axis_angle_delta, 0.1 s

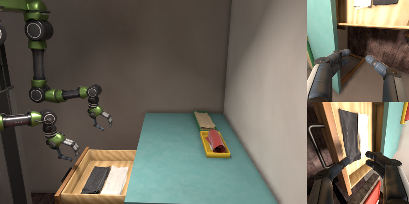R 336 -110 846, 71 0 -71, 71 0 71, 36, tips 0 -27 145, 12 26 146, -12 26 147. L 438 204 883, 53 0 -85, -85 0 -53, 36, tips 0 27 145, 12 -26 146, -12 -26 146. Base. Camera 812 -1295 1491, -5 96 -28, 100 5 -1

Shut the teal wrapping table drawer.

right position: -0.4 0.0 -0.1; rotation: -0.02 -1.00 0.00 0.5; gripper: 3.6; thumb: 0.0 -0.1 0.0; middle: 0.0 0.0 0.0
left position: -0.1 0.0 0.0; rotation: -0.23 -0.97 -0.01 0.1; thumb: 0.0 0.0 0.0; index: 0.0 0.0 0.0; middle: 0.0 0.0 0.0
base: 0.0 0.0 0.0
